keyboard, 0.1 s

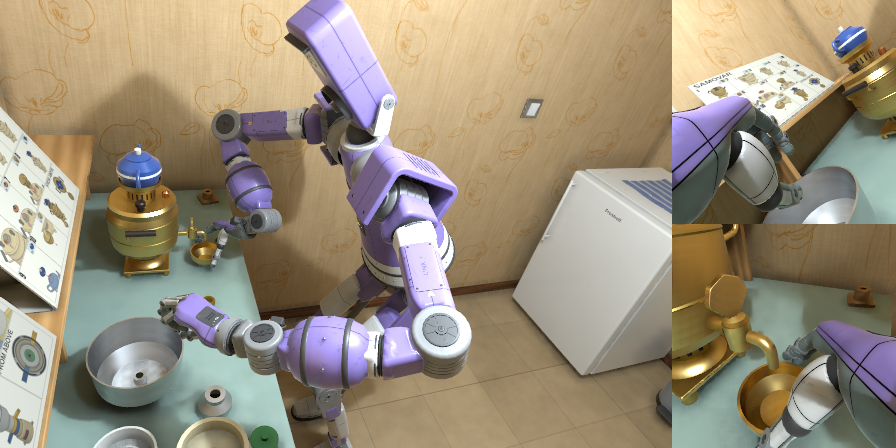R -240 876 1068, -50 81 -31, -53 0 85, 96, tips 15 -11 123, 23 103 125, 6 104 125, -10 40 66. L -197 708 630, -58 77 28, 69 64 -34, 34, tips 15 -23 124, 24 -71 125, 6 -71 125, -10 -40 66. Base. Camera 909, 9 56 83, 99 -16 0

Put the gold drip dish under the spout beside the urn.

R> d7 r6 w3 L> x1
